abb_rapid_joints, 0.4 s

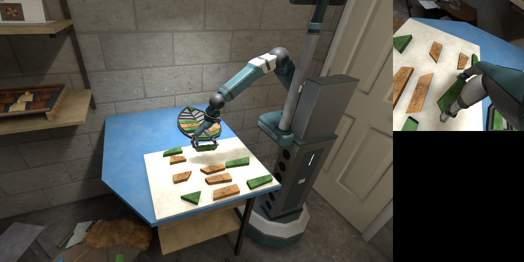R joints -94 36 89 34 30, -16 599 99, -29 -23 -93, 34 88 -33, 94, tips 15 -10 124, 21 95 127, 4 102 125. Torso joints 567. Base. Camera -756 914 711, 79 -28 -54, -32 -95 2
MoveAbsJ [-94.4,36.2,89.1,34.4,30.2], vmax, fine, tool0;
g_MoveTo 93.7;
Set_thumb [14.5,-10.2,123.6];
Set_index [21.3,94.9,127.3];
Set_middle [3.6,101.9,125.0];
Set_torso [566.8];
Set_base [0.0,0.0,0.0];

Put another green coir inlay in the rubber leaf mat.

MoveAbsJ [-90.9,41.3,76.0,54.9,60.2], vmax, fine, tool0;
g_MoveTo 78.8;
Set_thumb [13.7,1.9,126.7];
Set_index [19.7,96.0,126.3];
Set_middle [5.0,93.0,125.4];
